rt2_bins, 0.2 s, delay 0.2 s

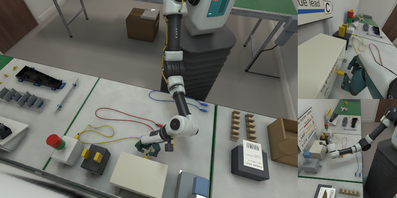R 531 -430 852, 38 -23 -90, -53 -85 0, 10, tips 18 29 106, 18 65 107, 6 44 72, -10 40 62, -22 39 56. Base. Camera 723 -461 1587, -54 12 -83, 22 98 0

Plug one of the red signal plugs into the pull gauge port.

0 107 136 135 122 113 162 229 128 128 128 128 128 128 128 128 128 128 128 128 128 128 128 128 128 128
